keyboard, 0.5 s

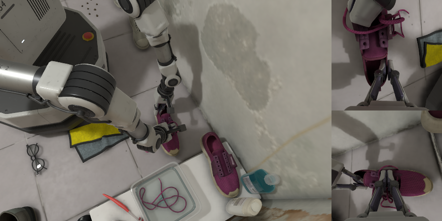R 72 852 296, 42 76 50, 37 35 -86, 2. L 11 884 382, -22 93 -29, -95 -27 -16, 3. Camera 947, 5 91 40, 100 -5 0

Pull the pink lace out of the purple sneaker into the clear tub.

R> a11 r19 s14 x1 L> x3
